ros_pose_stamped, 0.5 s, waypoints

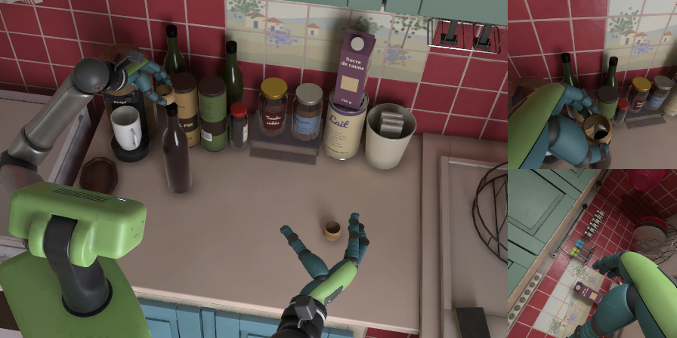R 422 -117 571, 32 95 6, 95 -32 -5, 96, tips 15 -12 123, 21 106 124, 4 106 125, -13 107 122, -28 104 102. L 421 491 362, 50 -32 -81, -54 -84 -1, 39, tips 15 -17 124, 24 -71 125, 7 -70 126, -10 -42 59, -21 -40 54. Camera -9 -577 1495, 34 52 -78, 85 -52 2
right_pose: {position: {x: 0.4223, y: -0.1171, z: 0.5708}, orientation: {x: -0.567, y: -0.387, z: -0.581, w: 0.437}}
right_gripper: {position: 0.0960}
right_thumb: {thumb_x: 0.0149, thumb_y: -0.0120, thumb_z: 0.1231}
right_index: {index_x: 0.0211, index_y: 0.1056, index_z: 0.1242}
right_middle: {middle_x: 0.0039, middle_y: 0.1063, middle_z: 0.1253}
right_ring: {ring_x: -0.0126, ring_y: 0.1067, ring_z: 0.1216}
right_little: {little_x: -0.0282, little_y: 0.1043, little_z: 0.1022}
left_pose: {position: {x: 0.4206, y: 0.4910, z: 0.3618}, orientation: {x: 0.911, y: -0.270, z: 0.298, w: 0.085}}
left_gripper: {position: 0.0391}
left_thumb: {thumb_x: 0.0154, thumb_y: -0.0166, thumb_z: 0.1244}
left_index: {index_x: 0.0242, index_y: -0.0713, index_z: 0.1254}
left_middle: {middle_x: 0.0067, middle_y: -0.0701, middle_z: 0.1257}
left_ring: {ring_x: -0.0102, ring_y: -0.0416, ring_z: 0.0593}
left_little: {little_x: -0.0214, little_y: -0.0404, little_z: 0.0536}

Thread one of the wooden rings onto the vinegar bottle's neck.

right_pose: {position: {x: 0.4221, y: -0.1169, z: 0.5709}, orientation: {x: -0.567, y: -0.387, z: -0.581, w: 0.438}}
left_pose: {position: {x: 0.4322, y: 0.4855, z: 0.3277}, orientation: {x: 0.912, y: -0.270, z: 0.297, w: 0.082}}
left_gripper: {position: 0.0238}
left_thumb: {thumb_x: 0.0154, thumb_y: -0.0230, thumb_z: 0.1236}
left_index: {index_x: 0.0239, index_y: -0.0686, index_z: 0.1250}
left_middle: {middle_x: 0.0065, middle_y: -0.0656, middle_z: 0.1247}
left_ring: {ring_x: -0.0095, ring_y: -0.0412, ring_z: 0.0597}
left_little: {little_x: -0.0206, little_y: -0.0401, little_z: 0.0536}
